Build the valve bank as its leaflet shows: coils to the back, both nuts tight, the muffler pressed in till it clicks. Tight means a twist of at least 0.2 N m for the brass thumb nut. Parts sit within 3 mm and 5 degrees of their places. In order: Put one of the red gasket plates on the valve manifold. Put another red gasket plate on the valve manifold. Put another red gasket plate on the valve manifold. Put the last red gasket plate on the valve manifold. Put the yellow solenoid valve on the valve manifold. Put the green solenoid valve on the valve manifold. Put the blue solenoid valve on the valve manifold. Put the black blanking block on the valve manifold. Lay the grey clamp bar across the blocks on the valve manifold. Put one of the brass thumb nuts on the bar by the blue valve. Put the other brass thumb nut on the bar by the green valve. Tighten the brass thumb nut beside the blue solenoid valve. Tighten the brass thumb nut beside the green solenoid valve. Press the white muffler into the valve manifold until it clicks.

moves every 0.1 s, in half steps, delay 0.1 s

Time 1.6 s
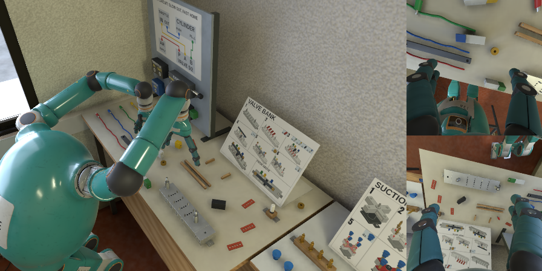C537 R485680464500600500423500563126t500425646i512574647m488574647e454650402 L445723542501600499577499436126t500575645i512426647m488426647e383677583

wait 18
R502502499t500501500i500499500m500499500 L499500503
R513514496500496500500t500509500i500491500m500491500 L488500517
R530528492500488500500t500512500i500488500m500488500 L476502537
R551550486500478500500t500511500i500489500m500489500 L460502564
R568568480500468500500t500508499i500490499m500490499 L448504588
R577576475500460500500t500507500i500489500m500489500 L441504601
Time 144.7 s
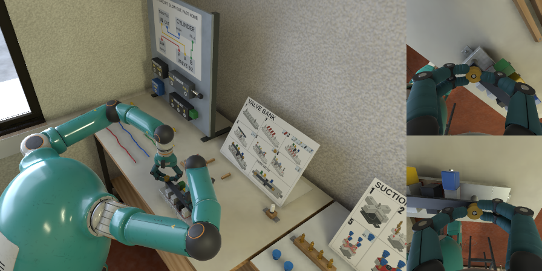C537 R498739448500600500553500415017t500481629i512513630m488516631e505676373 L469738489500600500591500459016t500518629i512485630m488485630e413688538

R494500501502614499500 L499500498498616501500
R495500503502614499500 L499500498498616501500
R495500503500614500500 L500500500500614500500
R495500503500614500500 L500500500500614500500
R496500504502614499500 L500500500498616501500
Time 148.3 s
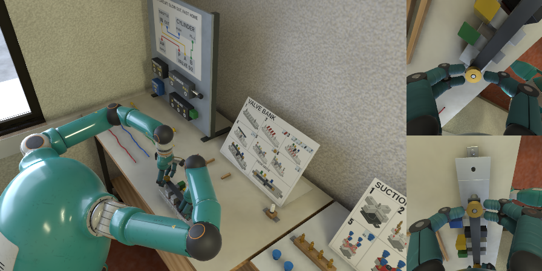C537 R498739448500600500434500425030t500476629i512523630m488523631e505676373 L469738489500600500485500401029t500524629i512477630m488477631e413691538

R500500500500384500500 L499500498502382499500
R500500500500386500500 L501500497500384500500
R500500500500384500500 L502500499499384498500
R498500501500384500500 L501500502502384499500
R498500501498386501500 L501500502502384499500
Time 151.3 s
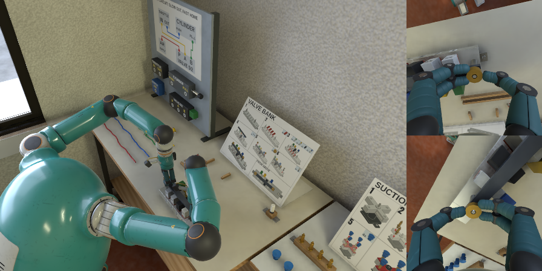C537 R498739448500600500527500596019t500478630i512514631m488514631e505675373 L469738489500600500468500595018t500520629i512484630m488485630e411681537

R499500498500592500500t500513493i500492495m500492495 L500500500498592501500t500487493i500511494m500510494
R498500501500606500500t500511495i500493496 L500500500498606501500m500510495
R498498501500610500500i500492496 L499498498500610500500t500488494i500512495m500511495
R498498501502610499500t500511495i500491496m500491495 L499498498500612500500
R498498501502610499500t500512493i500490495m500489494e503506501 L499498498498612501500
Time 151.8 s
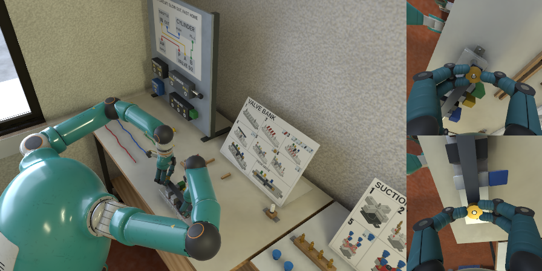C537 R498739447500600500594500535016t500481629i512514630m488515630e504675373 L469738489500600500558500581015t500518628i512486630m488486630e412685538

R498498501500610500500 L499500498498610501500
R499498503500612500500 L500500500500610500500
R498498501500610500500 L499500498500610500500
R498498501500610500500 L499500498500610500500
R498498501500610500500 L499500498498610501500
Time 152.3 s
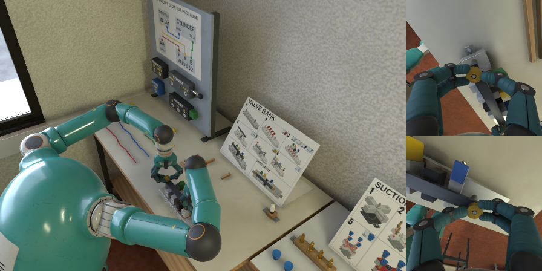C537 R498739448500600500579500439015t500482629i512514630m488515630e505676373 L469738489500600500600500492015t500518628i512486630m488486630e412688538

R496498502500610500500 L499500498499610503500
R496498502500610500500 L500500500501612502500
R497498504500610500500 L499500498500612500500
R497498504500610500500 L499500498498612501500
R497498504502606499500 L500500500498608501500
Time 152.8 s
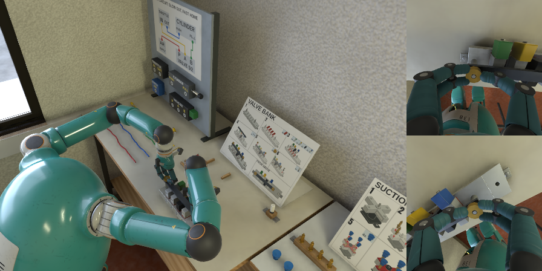C537 R498739447500600500489500401015t500482629i512514630m488515630e505676373 L469738489500600500545500411015t500518628i512485630m488486630e413690538

R497498504502596499500 L500500500500596500500
R497498504500584500500 L500500500500584500500
R497498504500576500500 L500500500500578500500
R497498504500574500500 L500500500498576501500
R497498504500574500500 L500500500498574501500
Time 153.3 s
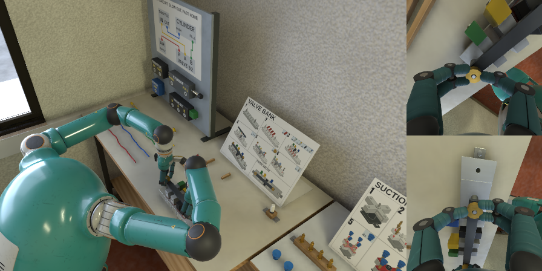C537 R498739447500600500421500438015t500482629i512514630m488514630e505676373 L469738489500600500467500406015t500518628i512486630m488486630e413692538

R497500504502576499500 L500500500500576500500
R497500504502576499500 L500500500500576500500
R497498504500576500500 L500500500500576500500
R498498505500576500500 L500500500500576500500
R498500505500572500500 L500500500500574500500
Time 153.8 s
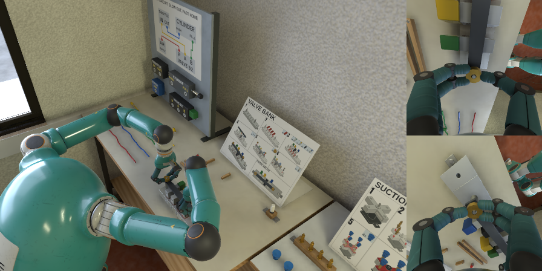C537 R498740447500600500400500504015t500481629i512513630m488514630e504675373 L469738489500600500414500450015t500518629i512486630m488486630e413693538

R500498504500554500500 L500500500500556500500
R500500500500488500500 L500500500500488500500
L500500500
hold
hold
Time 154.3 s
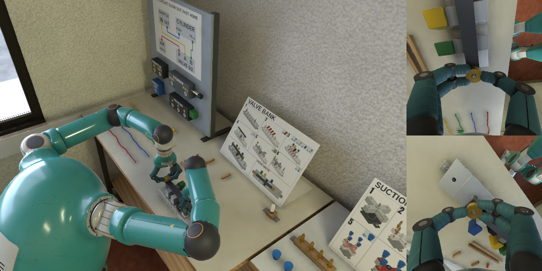C537 R498740447500600500401500511015t500481629i512513630m488514630e504675373 L469738489500600500410500456015t500518629i512486630m488486630e413693538

hold
Rt500509496i500492496m500492496 L500500500500522500500
Rt500507497i500494497m500494497 L500498500500544500500
L499498498500554500500
L499498498501552502500
L500500500500490500500
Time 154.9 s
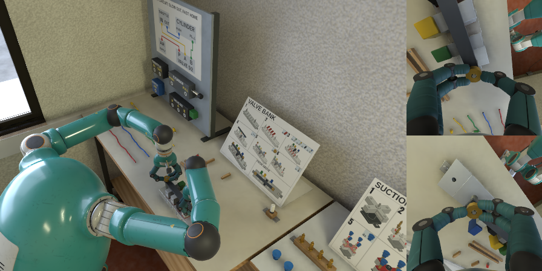C537 R498740447500600500401500511016t500481629i512513630m488514630e504675373 L468738490500600500401500485015t500518629i512485630m488487630e413693538

Lt500488494i500513493
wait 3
Rt500506497i500495497m500495497 Lt500491495i500509495m500507496
Rt500502499i500498499m500498499 Lt500497499i500503499m500503499
Rt500499500i500501500m500501500 Lt500501500i500499500m500499500
Rt500498500i500502500m500502500 Lt500502500i500498500m500498500
Rt500497500i500503500m500503500 Lt500503500i500497500m500497500
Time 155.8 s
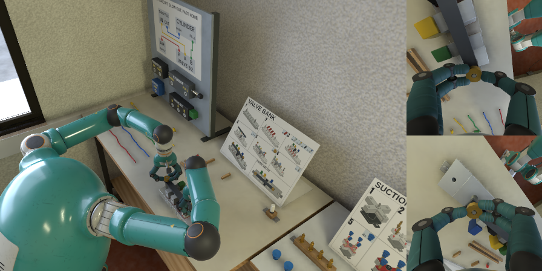C537 R498739447500600500401500511019t500479629i512515630m488515630e504675373 L468738490501600500403500476018t500520629i512483631m488486630e413693538

R500498500t500496500i500504500m500504500 L500498500t500504500i500496500m500496500
R500484500t500495500i500508500m500507500 L500486500t500506501i500494500m500491500
R505470502t500498500i500508500 L496474502t500503500m500491500e497470499
R527470505i500505500 L480472514t500501500i500497500m500494500e479458517
R554476509500498500500i500501500 L459476529t500499500m500499500
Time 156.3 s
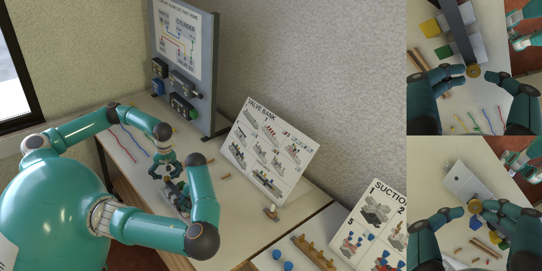C537 R500735448500600500401500511031t500475629i512523630m488523630e504675373 L467734490501600500403501476031t500525629i512477631m488476631e411688539

R581488516500494500500 L436480547
R598498518500492500500 L422484559
R607504518500492500500 L414484565e415484567
R608506520499490498500 L411484564e407470560
R611508521499490498500 L409484565499500503500e401474553
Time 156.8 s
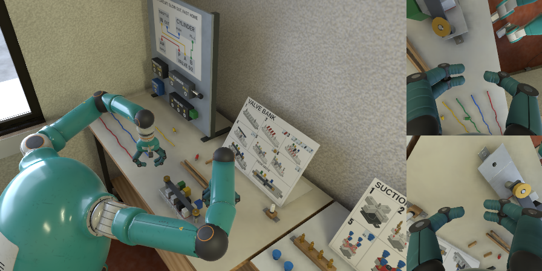C537 R526733453499600501400499504031t500475629i512523630m488523630e512686380 L446729506502600500403502476030t500524630i512477631m488477630e391684556

R608510520499490498500 L411486564
R611508521499490498500 L413484563
R611508521499490498500 L416486560
R608508520499490498500e519518571 L429490551
R601508519499490498500e514504573 L444494541e432498511
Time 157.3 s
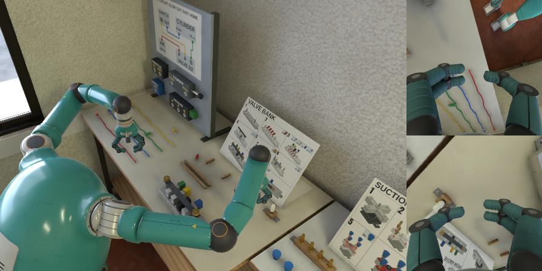C537 R555736459498600500400498494031t500475629i512523630m488523630e519698397 L423725522501600500403501476030t500524630i512477631m488477630e364683566

R588508516500494496500 L464502527
R571508514500496496500 L482506513501500502500
R546514508 L491510504
R525512505 L498502501
R510508502
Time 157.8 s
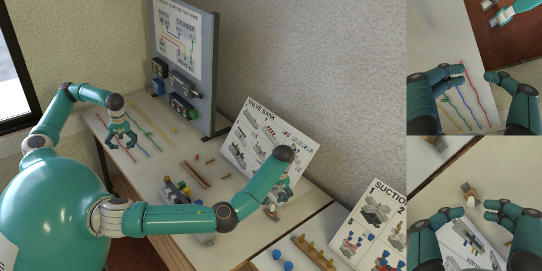C537 R572738462499600500400499491031t500475629i512523630m488523630e520699411 L418726526500600500403500476030t500524630i512477631m488477630e357683567

R504502500
hold
hold
R500512504t500505501i500496501m500496501
R500526504t500503500i500499500m500499500
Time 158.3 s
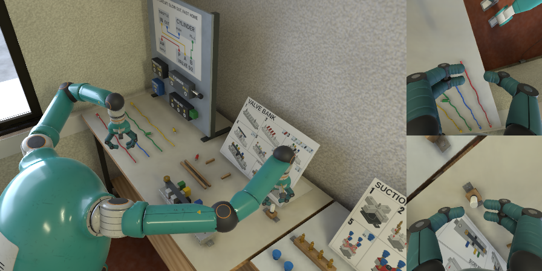C537 R572739462500600500400500491029t500476629i512522630m488523630e520699411 L418726526500600500403500476030t500524630i512477631m488477630e358683567

R502536504t500507497i500495498m500495498
R502538504t500500499i500499500m500499500
R501532502t500504499i500496499m500496499
R500522500t500499502i500500501m500499501
R500510500t500501500i500498500m500498500
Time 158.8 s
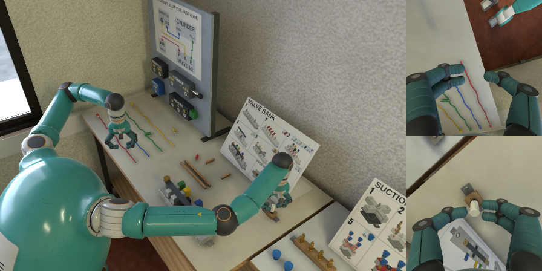C537 R572748463500600500400500491020t500481628i512518630m488518630e520703410 L418726526500600500403500476030t500524630i512477631m488477630e358683567

Rt500499501i500501501m500501501
hold
Rt500499501
Rt500504500i500496500m500496500
Rt500505500i500495500m500495500
Ri500495500m500495500
Rt500503500i500495500m500495500
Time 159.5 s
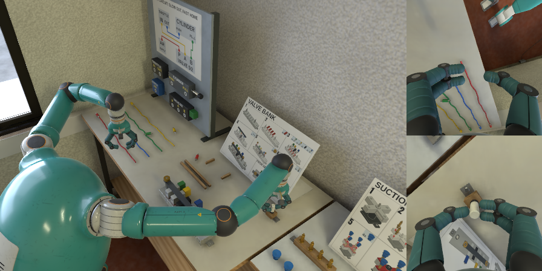C537 R572748463500600500400500491013t500485629i512515630m488515630e520703410 L418726526500600500403500476030t500524630i512477631m488477630e358683567

Rt500503500i500495500m500495500
Ri500495500m500495500
Rt500498500i500495500m500495500
Rt500501499i500498499m500498499
Rt500507495i500495496m500495496
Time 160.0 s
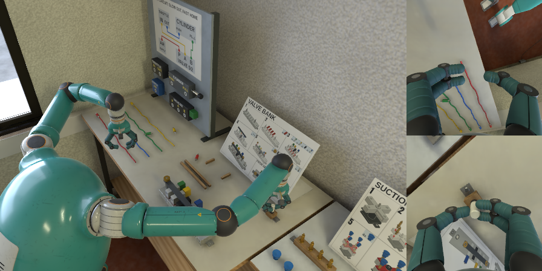C537 R572748463500600500400500491008t500484630i512509631m488510631e520703410 L418726526500600500403500476030t500524630i512477631m488477630e358683567

Rt500514491i500493494m500492494
R500498500i500491494m500491494
R500484500t500513492i500490494m500489494
R495468498t500513493i500489494
R475464490500496500500
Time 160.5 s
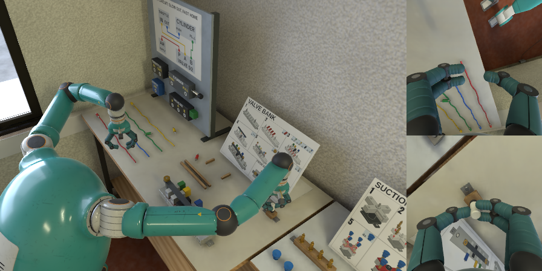C537 R572745463500600500400500491006t500487628i512510630m488511631e520701410 L418726526500600500403500476030t500524630i512477631m488477630e358683567

R450464480500492500500
R425474470500488500500
R406482464500480500500
R398488461500474500500
R396492460499472503500
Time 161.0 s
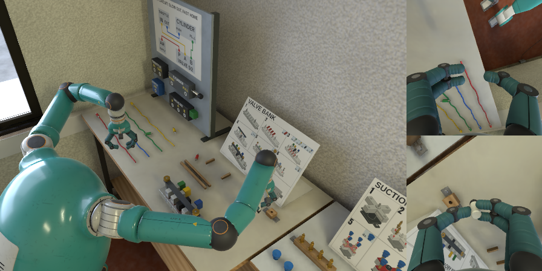C537 R552739454501600500403501476006t500488629i512510631m488511631e517695389 L418726526500600500403500476030t500524630i512477631m488477630e358683567

R394494461499470503500
R396494460499470503500
R396492462499470503500
R396492462499472503500
R404494463500474504500e436420460
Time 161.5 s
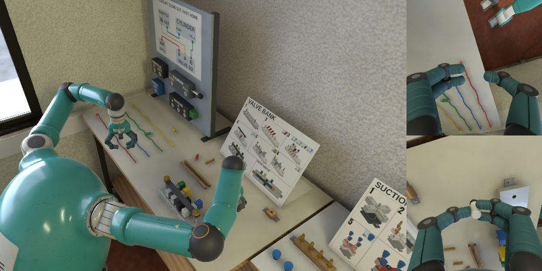C537 R523737443501600498413500451006t500488629i512510631m488511631e503674372 L418726526500600500403500476030t500524630i512477631m488477630e358683567

R412498467500480504500e441438467
R429502473501486502500e451454473
R447506479501492502500
R470512488
R487516495
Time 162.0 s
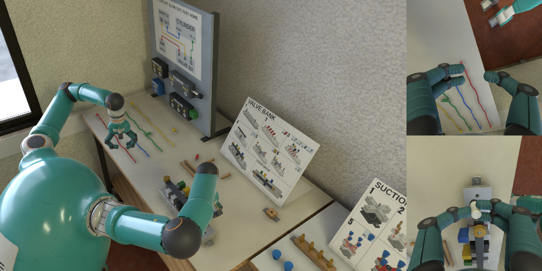C537 R506739436500600499419499441006t500488629i512510631m488511631e492662366 L418726526500600500403500476030t500524630i512477631m488477630e358683567

R497512499
Rt500512493m500488492
hold
hold
R502502499499500503500
R504506498496500506500
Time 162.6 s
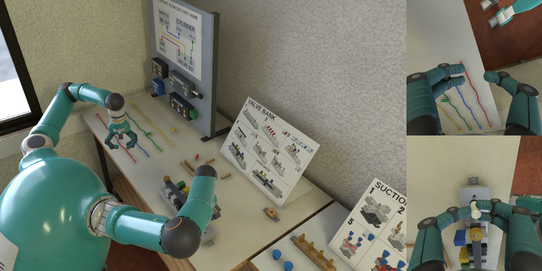C537 R506740436499600499419499441006t500488629i512510631m488511631e492663366 L418726526500600500403500476030t500524630i512477631m488477630e358683567

R504510496495500509500
R504510496494500510500
R503510496495500509500
R502512499
R502512499
